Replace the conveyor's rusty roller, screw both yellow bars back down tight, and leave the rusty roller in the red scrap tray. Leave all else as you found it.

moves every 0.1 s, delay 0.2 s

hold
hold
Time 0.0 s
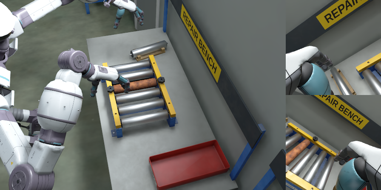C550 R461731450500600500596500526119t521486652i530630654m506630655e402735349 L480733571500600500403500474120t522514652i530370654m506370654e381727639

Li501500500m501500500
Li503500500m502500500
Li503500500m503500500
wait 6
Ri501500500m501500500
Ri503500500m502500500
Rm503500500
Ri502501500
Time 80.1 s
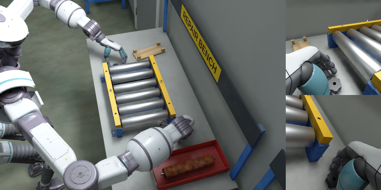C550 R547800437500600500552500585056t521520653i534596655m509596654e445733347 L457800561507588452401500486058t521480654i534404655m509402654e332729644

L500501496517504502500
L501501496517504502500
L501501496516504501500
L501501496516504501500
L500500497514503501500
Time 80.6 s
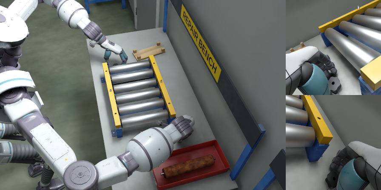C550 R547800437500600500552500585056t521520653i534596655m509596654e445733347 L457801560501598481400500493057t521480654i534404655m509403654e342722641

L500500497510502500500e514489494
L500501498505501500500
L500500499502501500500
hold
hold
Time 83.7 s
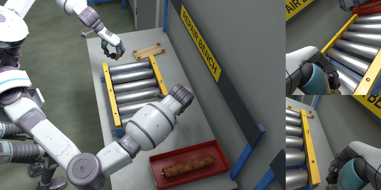C550 R542766451500600500545500589030t521533653i534583655m509584654e451727353 L457768546500600500403500522030t522469653i534420655m509418654e352697633

R483498549501495500500 L500497448499516500500e533498482
R483503549501495501500 L499502448499516500500e533501482
R483507548500494501500t502516496 L499506448499516500500e535503479
R483509548500494500500 L500509449500516500500
R483511546501495500500 L499511453499515500500
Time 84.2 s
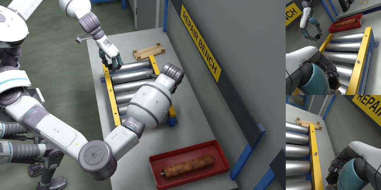C550 R533761477500600499536501593030t521533653i534583655m509584654e460724364 L457762518500600500414500551030t522468653i535420655m509418654e369694623

R485511541501496500500t501515496e513499521 L499510459499513500500
R489509532501497500500t501517495i499490497m500492497e510498517 L500509469499510500500
R492507522501497499500t501516496m500493497e507499512 L499507479499507500500e514505490
R495504511t501519495i498489497m500492497 L499503489
R498500503500500500500t501515497i498492498m500494498 L500500496
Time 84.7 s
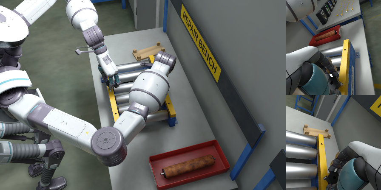C550 R524767503499600499527501596030t521533653i534583655m509584654e468724377 L457767491499600500432499573030t522468653i535420655m509418654e386698611

hold
hold
Rt501516496
hold
R500501499501500500500 L500502501
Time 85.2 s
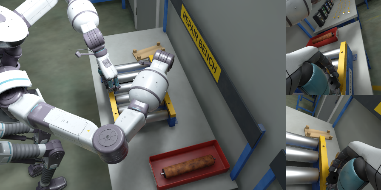C550 R522768506500600499526501597030t521532653i533582655m509583654e469724379 L456768488499600500434500575030t522468653i535420655m509418654e388698610

R500505499 L500506501500500499500
R500508499 L500509501
R500509499 L500510501
R500508500t501517496i499491498 L501507501501501500500
Rt502519495i499489497m500492497 L500504500
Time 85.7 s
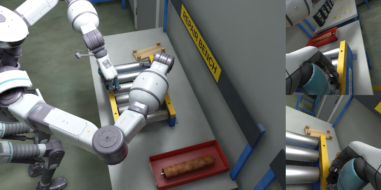C550 R522770506500600500525500597030t521532653i533582655m509583654e469725378 L456770489500600499434501575030t522468653i535420655m509418654e388700610

Rt502521494i499488497m499491497 L500502500500500500500
Rt502522494 L501501500
hold
R501506500t503522494m500491497
R502504501
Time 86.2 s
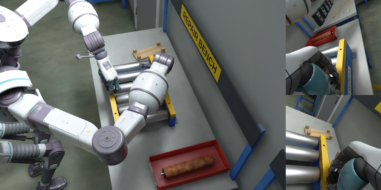C550 R522770506500600501526499597029t521533653i534582654m509583654e469725378 L456773489501600500434500575030t522468653i535420655m509418654e388701610

R502503501
L500500500
R501503501
hold
hold
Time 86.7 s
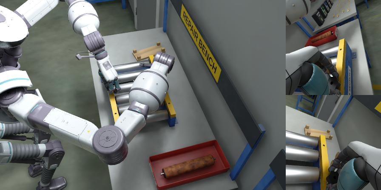C550 R523770506500600500525500597029t521533653i534582654m509583654e469725378 L457773489500600500434500575030t522469653i535420655m509418654e388701610

R499503501 Lt504477494
R498503501
hold
hold
R498503500
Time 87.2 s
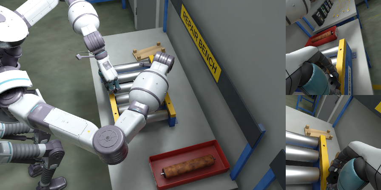C550 R522770506500600500526500597029t521533653i534582655m509583654e469725378 L457773489501600500434500575030t522469653i535420655m509418654e388701610

R498503499
R498503499
hold
R499503499500500500500
hold
